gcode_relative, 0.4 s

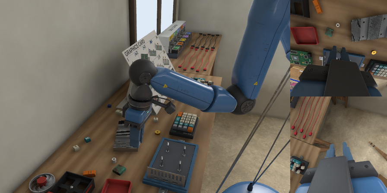R 411 -398 192, 50 -27 -82, -48 -88 0, 28. L 250 536 92, 4 9 -100, 51 -86 -5, 17. Base. Camera -238 895 564, 69 -56 -47, -63 -78 0

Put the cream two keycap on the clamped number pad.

T2 G91 G1 X51.2 Y-97.7 Z6.1 A-0.6 B-4.8 C14.4 S12.2
